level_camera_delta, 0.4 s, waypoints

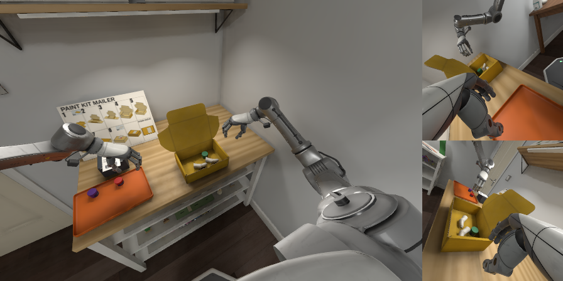R 110 524 607, -24 97 3, -97 -24 10, 44, tips 14 21 134, 25 81 136, 7 81 135, -11 81 131. L -364 541 404, 0 100 0, -95 0 -31, 58, tips 13 -14 134, 25 -88 135, 6 -88 135, -11 -89 132. Base. Camera 1456, 0 68 74, 100 0 0

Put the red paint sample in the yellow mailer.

R500500500t501500500i500500500m500500500r500500500 L427528496499504501501t500499500m500500500r500500500 B500500500
